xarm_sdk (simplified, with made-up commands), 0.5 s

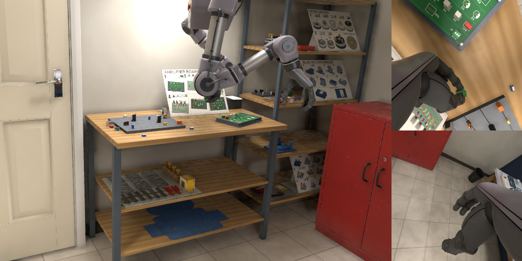R 313 -287 283, -21 -5 -98, 98 0 -21, 60, tips 15 9 125, 24 84 126, 5 84 125, -14 85 122, -36 84 110. L 61 520 130, -74 -52 -43, -36 -24 90, 0, tips 15 -36 124, 21 -56 125, 5 -45 63, -12 -43 55, -28 -41 51. Base. Camera -157 -1688 564, 7 96 -27, 100 -6 6
right.set_servo_cartesian([313.0, -287.5, 283.4, -168.1, 2.9, 90.5])
right.set_gripper_position(531)
right.move_thumb(15.3, 9.2, 124.6)
right.move_index(23.9, 84.2, 125.7)
right.move_middle(5.0, 84.2, 125.3)
right.move_ring(-14.2, 84.8, 121.7)
right.move_little(-35.9, 84.4, 109.5)
left.set_servo_cartesian([61.1, 519.9, 130.0, 115.5, -0.9, -55.0])
left.set_gripper_position(0)
left.move_thumb(14.7, -36.4, 124.2)
left.move_index(21.3, -56.4, 125.2)
left.move_middle(5.0, -44.8, 62.6)
left.move_ring(-11.8, -43.0, 55.5)
left.move_little(-27.8, -40.6, 50.9)
base.move(0.0, 0.0, 0.0)

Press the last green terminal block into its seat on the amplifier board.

right.set_servo_cartesian([313.3, -286.8, 283.4, -168.0, 3.0, 90.6])
right.set_gripper_position(533)
right.move_thumb(15.4, 8.8, 124.5)
right.move_index(24.0, 84.4, 125.7)
right.move_middle(5.0, 83.7, 125.3)
right.move_ring(-14.6, 85.5, 121.7)
right.move_little(-35.8, 84.3, 109.7)
left.set_servo_cartesian([61.1, 519.9, 130.0, 115.6, -0.9, -54.9])
left.move_thumb(19.8, -56.5, 116.6)
left.move_index(19.3, -37.6, 116.5)
left.move_ring(-11.6, -42.7, 55.7)
left.move_little(-27.7, -40.7, 50.9)
base.move(0.0, 0.0, -12.7)
